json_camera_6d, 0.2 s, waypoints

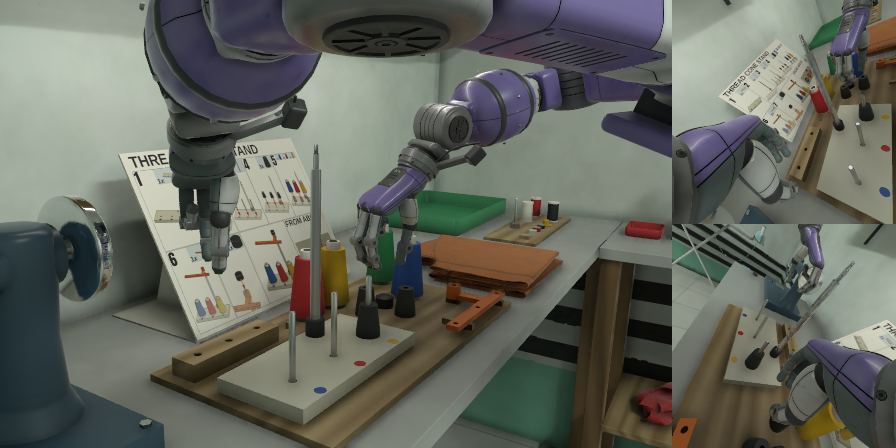R 77 52 915, -2 98 22, -87 9 -49, 33, tips 15 23 124, 24 71 125, 6 71 125, -10 40 66. L -132 34 672, -2 98 22, 26 21 -94, 35, tips 15 -22 124, 24 -72 125, 6 -72 125, -10 -40 66. Base. Camera 360, 1 -98 -21
{"right": {"position": [0.077, 0.052, 0.915], "rotation": [0.499, 0.198, -0.843, -0.866, 0.091, -0.492], "gripper": 0.033, "thumb": [0.015, 0.023, 0.124], "index": [0.024, 0.071, 0.125], "middle": [0.006, 0.071, 0.125], "ring": [-0.010, 0.040, 0.066]}, "left": {"position": [-0.132, 0.034, 0.672], "rotation": [0.964, -0.043, 0.262, 0.265, 0.215, -0.940], "gripper": 0.035, "thumb": [0.015, -0.022, 0.124], "index": [0.024, -0.072, 0.125], "middle": [0.006, -0.072, 0.125], "ring": [-0.010, -0.040, 0.066]}, "base": [0.000, 0.000, 0.000]}

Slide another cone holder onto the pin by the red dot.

{"right": {"position": [0.103, 0.077, 0.952], "rotation": [0.656, 0.171, -0.735, -0.755, 0.132, -0.642], "gripper": 0.032, "thumb": [0.015, 0.023, 0.124], "index": [0.024, 0.071, 0.125], "middle": [0.006, 0.071, 0.125], "ring": [-0.010, 0.040, 0.066]}, "left": {"position": [-0.132, 0.033, 0.672], "rotation": [0.964, -0.043, 0.262, 0.265, 0.214, -0.940], "gripper": 0.035, "thumb": [0.015, -0.022, 0.124], "index": [0.024, -0.072, 0.125], "middle": [0.006, -0.072, 0.125], "ring": [-0.010, -0.040, 0.067]}, "base": [0.000, 0.000, 0.000]}
